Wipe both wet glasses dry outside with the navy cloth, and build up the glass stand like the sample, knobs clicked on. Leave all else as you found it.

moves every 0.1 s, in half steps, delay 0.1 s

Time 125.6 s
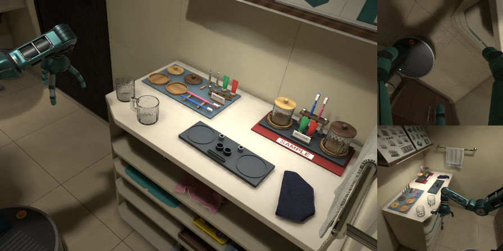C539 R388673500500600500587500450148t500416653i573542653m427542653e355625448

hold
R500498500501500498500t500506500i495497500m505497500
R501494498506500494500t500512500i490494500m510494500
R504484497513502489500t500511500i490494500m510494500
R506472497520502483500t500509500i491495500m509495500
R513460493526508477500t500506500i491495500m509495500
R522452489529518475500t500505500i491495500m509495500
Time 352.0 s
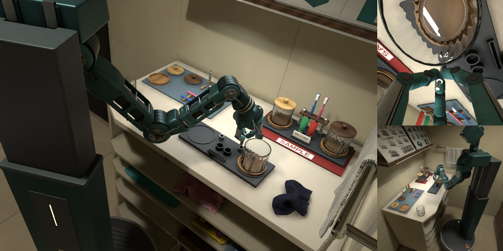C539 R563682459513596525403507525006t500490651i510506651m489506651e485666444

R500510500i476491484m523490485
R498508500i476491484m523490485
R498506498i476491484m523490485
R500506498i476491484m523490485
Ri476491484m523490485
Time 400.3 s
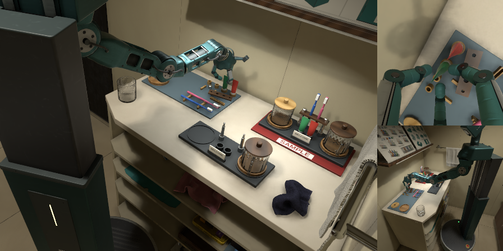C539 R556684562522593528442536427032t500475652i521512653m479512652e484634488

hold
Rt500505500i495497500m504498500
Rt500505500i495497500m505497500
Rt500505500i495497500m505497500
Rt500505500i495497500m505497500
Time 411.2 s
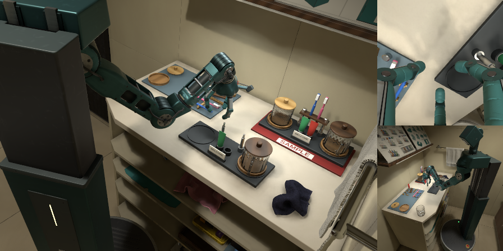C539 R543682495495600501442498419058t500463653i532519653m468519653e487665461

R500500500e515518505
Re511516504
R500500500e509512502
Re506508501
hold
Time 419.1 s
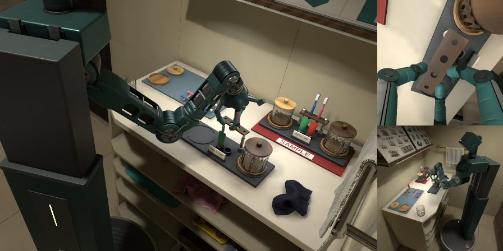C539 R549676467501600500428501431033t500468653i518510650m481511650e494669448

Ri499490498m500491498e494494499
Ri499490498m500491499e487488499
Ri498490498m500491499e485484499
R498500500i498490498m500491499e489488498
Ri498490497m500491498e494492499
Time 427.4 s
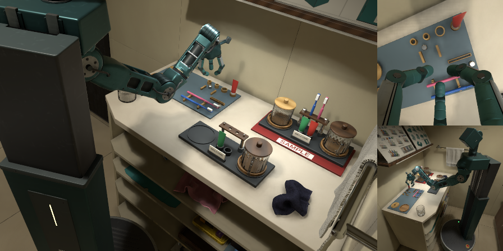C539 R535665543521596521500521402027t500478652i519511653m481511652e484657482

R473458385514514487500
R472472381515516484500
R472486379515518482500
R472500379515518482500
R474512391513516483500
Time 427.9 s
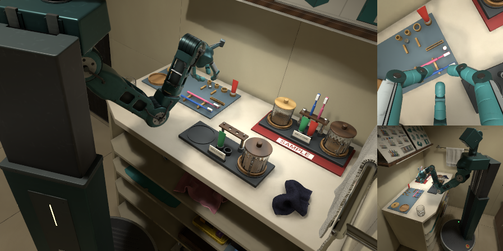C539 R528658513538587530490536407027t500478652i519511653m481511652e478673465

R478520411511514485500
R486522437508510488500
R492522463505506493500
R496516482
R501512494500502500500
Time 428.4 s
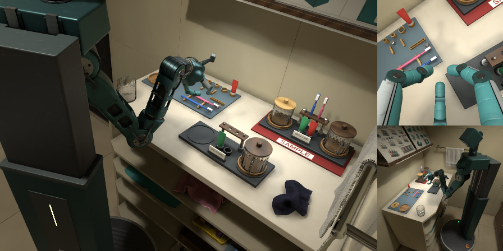C539 R525663498549581532487543411027t500478652i519511653m481511652e467682453

hold
R500504500
hold
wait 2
B500500502
B500500506
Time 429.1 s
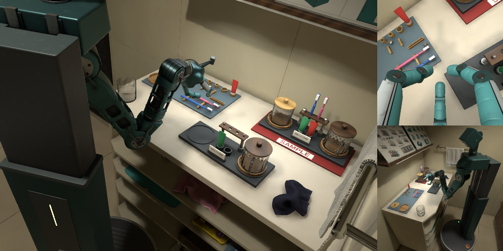C539 R525664498549581532486543411027t500478652i519511653m481511652e466683453

B500500513
B500500521
B500500529
R498498502 B500500535
B500500541
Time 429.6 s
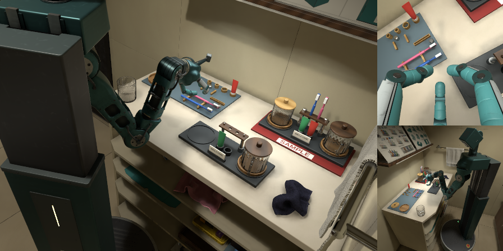C539 R519664504546581535493543410027t500478652i519511653m481511652e463683456

B500500546
B500500552
B500500558
R498500500 B500500563
B500500568
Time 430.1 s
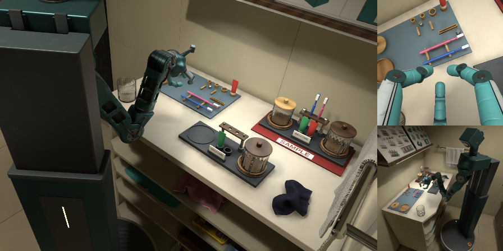C539 R502663520539581543509543410027t500478652i519511653m481511652e455683462

B500500572
B500500576
B500500579
B500500582
B500500585
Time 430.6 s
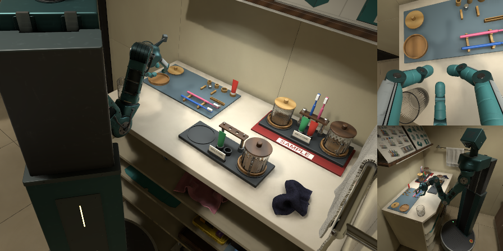C539 R472664536526581552533543416027t500478652i519511653m481511652e442683468

B500500587
B500500588
B500500589
B500500589
B500500589
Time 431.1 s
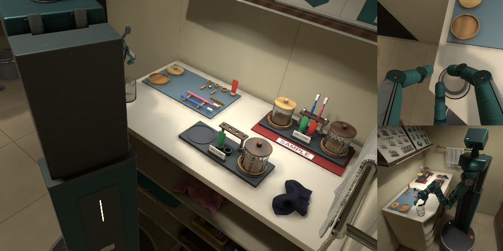C539 R433664545509581557558543430027t500478652i519511653m481511652e426683471

B500500588
B500500587
B500500584
B500500582
B500500579
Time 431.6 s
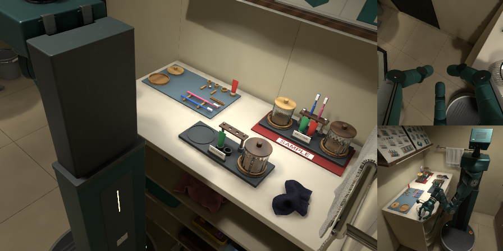C539 R394664541491581557576543451027t500478652i519511653m481511652e411683468

B500500576
B500500571
B500500567
B500500561
B500500556
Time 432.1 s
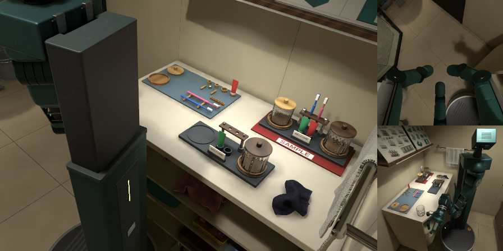C539 R364663528476581553586543473027t500478652i519511653m481511652e399683463

B500500551
B500500546
B500500539
B500500532
R500500502 B500500526
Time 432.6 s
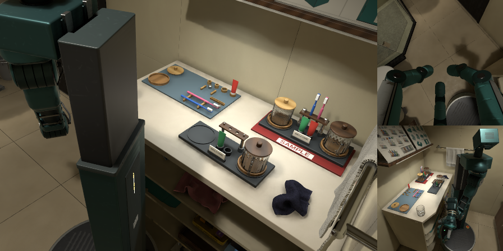C539 R347663516468581548590543488027t500478652i519511653m481511652e392683458

B500500519
R502500502 B500500512
hold
B502500499
B505500493
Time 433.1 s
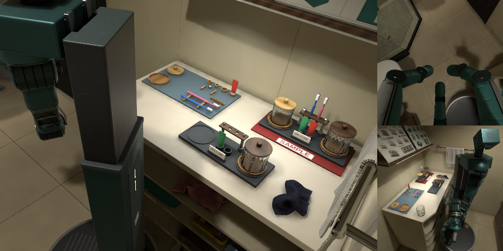C539 R342664512465581546590543492027t500478652i519511653m481511652e391683456

B509500487
B513500482
B517500477
B521499471
R500500502 B525499465
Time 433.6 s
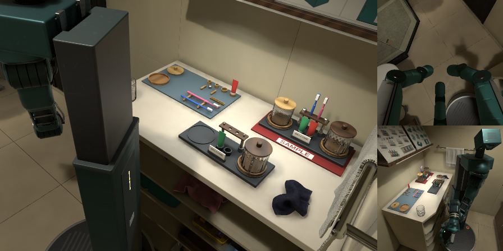C539 R342663518468581548589543487027t500478652i519511653m481511652e387683460

B528499462
B532499458
B536498452
B539498447
B542498444
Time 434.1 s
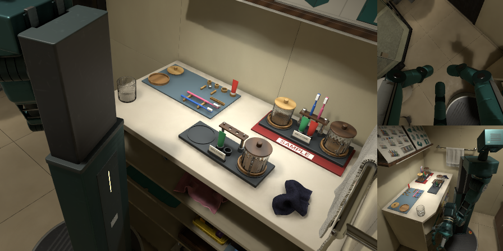C539 R342663534476581553586543473027t500478652i519511653m481511652e377683470

B545498440
B548497435
B550497431
R501502502 B553496429
B556496425
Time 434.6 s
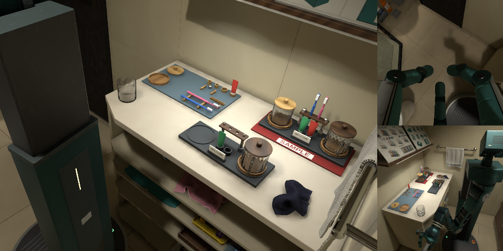C539 R347663556488581557578543455027t500478652i519511653m481511652e366683487

B558496423
B559495421
B561495418
R501500501500502500500 B563495417
B564495416
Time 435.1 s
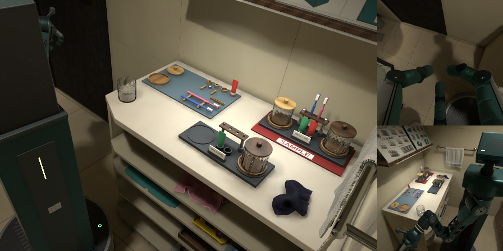C539 R360664582505581558561543434027t500478652i519511653m481511652e358683511

B565494412
B566494411
B567494412
B566494413
B566494411
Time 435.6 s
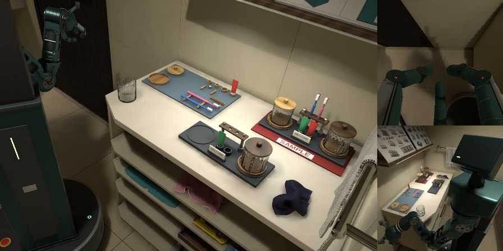C539 R383664606524581553537543417027t500478652i519511653m481511652e359683539

B566494412
R502500499 B566494412
B566494413
B565494414
B563494417
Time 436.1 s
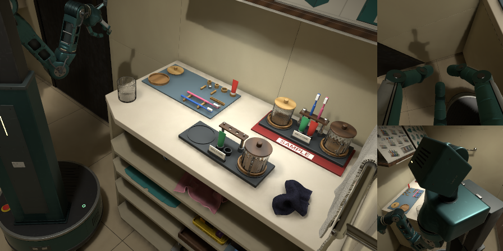C539 R413663621540581542508543410027t500478652i519511653m481511652e368683565

B562494418
B560495421
B558495425
B556495426
B555495429
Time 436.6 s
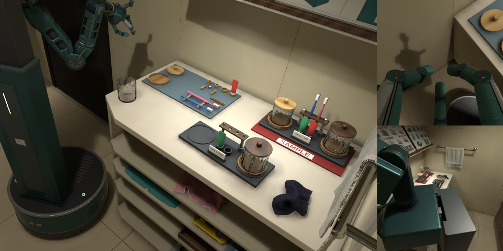C539 R443664625551581529481543412027t500478652i519511653m481511652e383683585

B552496435
R500500500 B549496440
B546497442
B543497447
B540497451
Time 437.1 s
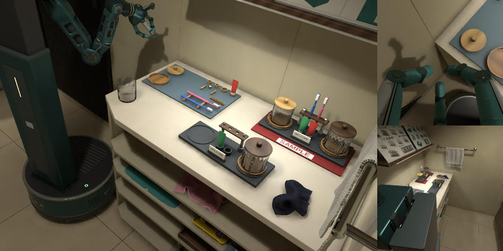C539 R468664622556581515460543419027t500478652i519511653m481511652e399683598

B537498456
B533498462
B529499467
B526499470
B523499475
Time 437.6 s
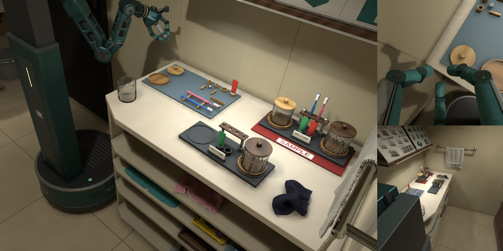C539 R484664616558581505446543427027t500478652i519511653m481511652e412683604

B519499479
R500500503 B515500485
R499498501500498500500 B511500489
B507500492
B503500495
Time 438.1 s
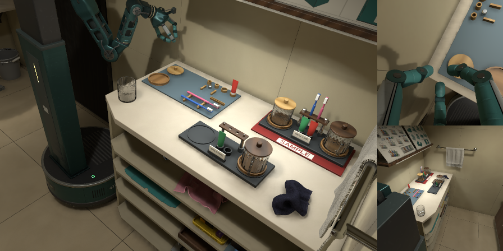C539 R491664615558581502442543431027t500478652i519511653m481511652e417683606

R499500499 B501500493
B500500487
B500500477
B499500469
R501500499 B500500460
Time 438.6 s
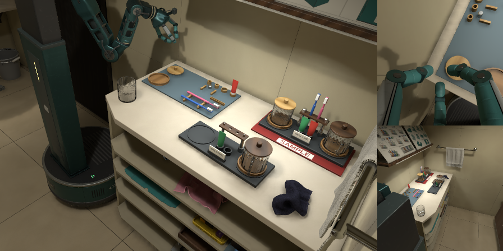C539 R492664609558581499439543433027t500478652i519511653m481511652e418683604

R500500497 B500500452
B500500445
B499500439
B500500433
B500500427
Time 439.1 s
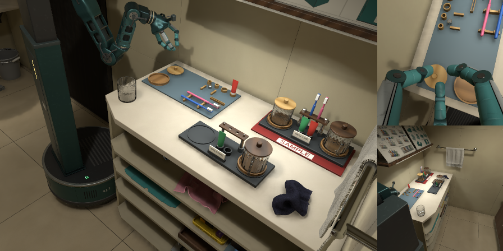C539 R492664585557581488428543446027t500478652i519511653m481511652e418683593

B500500423
R501500498500502500500 B499500419
B499500417
B499499415
B500499414
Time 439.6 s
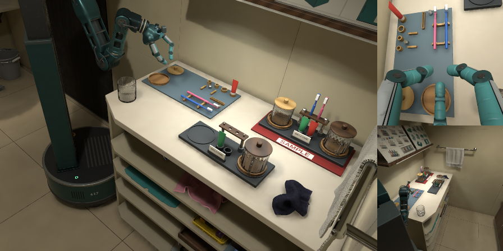C539 R483664550551581472415543469027t500478652i519511653m481511652e414683579

B500499414
B499499417
B499499419
B499499421
B499499426
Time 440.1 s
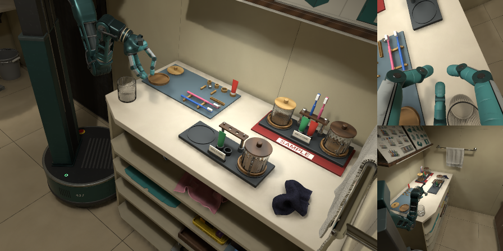C539 R463664518540581458410543496027t500478652i519511653m481511652e406683566

R500500502 B499499432
B499499438
B500499444
B500499453
B499499461
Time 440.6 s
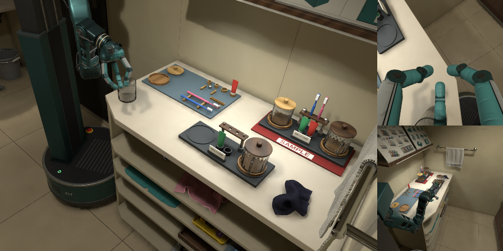C539 R442664498530581450411543517027t500478652i519511653m481511652e398683558

R502500501 B499499470
B499499477
B499499487
R503500501498498501500
hold
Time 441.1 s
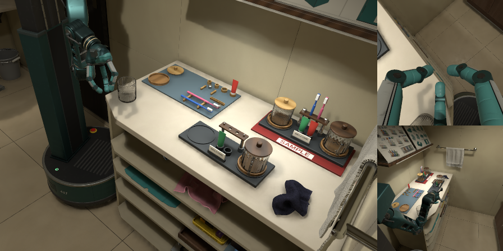C539 R433664492526581448413543524027t500478652i519511653m481511652e395683556

R501500502500500500500
R500500500
hold
hold
R506502504 B500500500
R515504512
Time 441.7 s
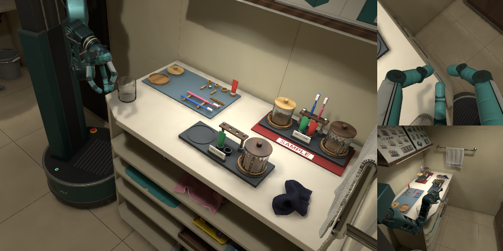C539 R433664492526581448413543524027t500478652i519511653m481511652e395683557

R537506527503498501500
R561508542503494501500
R583508558507490502500
R598506570510486503500
R606502574513482506500
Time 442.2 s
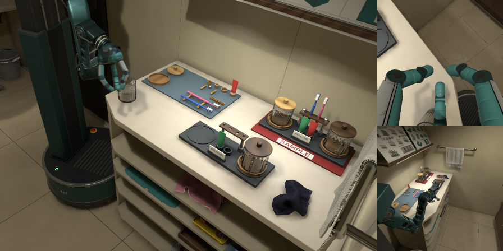C539 R445665501527583451412541522028t500478652i519511653m481511652e401684560

R606500574513478506500
R606498574513476508500
R606498574515476507500
R605498572516474509500
R603500572515472512500
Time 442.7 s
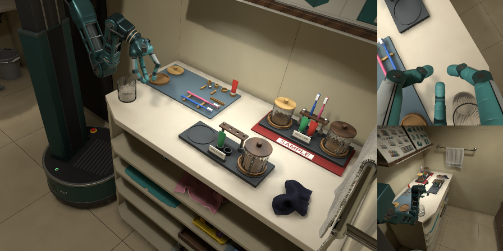C539 R476666522529590468406533508028t500478652i519511653m481511652e422677562

R605502572515472512500
R606504574513472513500
R606506574513472514500
R606508574512472515500
R604514570512472515500
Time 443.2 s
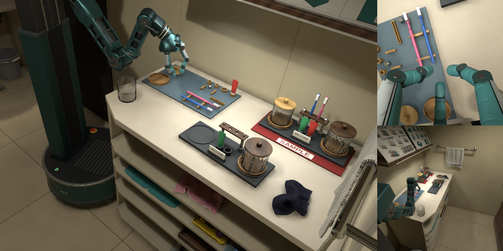C539 R503667542522597486403520487028t500478652i519511653m481511652e440667566

R604520570510470516500
R602528569508470516500
R599538567508472516500
R588550559505474515500
R576560550505478513500
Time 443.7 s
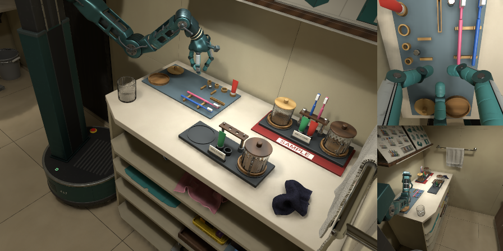C539 R529674560507600498407506463028t500478652i519511653m481511652e456651572

R557568537503484509500
R538572523502490506500
R520562510501494502500
R509540501
R503522497
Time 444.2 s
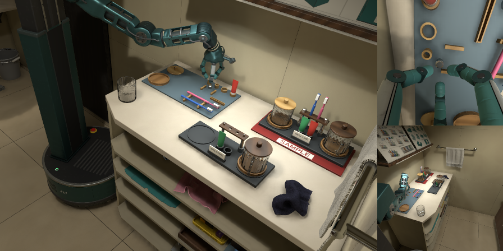C539 R540691568499600500412499453028t500478652i519511653m481511652e461643575

R501514497
hold
hold
hold
R499502498500510500500t500503500i497498500m503498500
